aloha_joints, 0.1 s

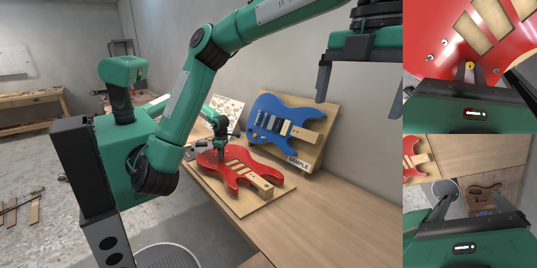R joints 146 -7 93 78 -145 -104 -77, 387 -569 543, 0 0 -100, 0 -100 0, 110. L joints 100 24 -105 109 -85 76 -151, 504 38 82, 0 0 -100, -82 -57 0, 20. Torso joints 624. Base. Camera -19 -737 655, 42 81 -41, 87 -49 -6
[1.748, 0.416, -1.839, 1.905, -1.485, 1.334, -2.643, 0.18, 2.556, -0.114, 1.619, 1.362, -2.530, -1.812, -1.348, 1.00, 0.624, 0.000, 0.000, 0.000]

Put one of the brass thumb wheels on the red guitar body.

[1.748, 0.414, -1.839, 1.900, -1.483, 1.335, -2.646, 0.32, 2.556, -0.114, 1.619, 1.361, -2.530, -1.812, -1.347, 1.00, 0.624, 0.000, 0.000, 0.000]
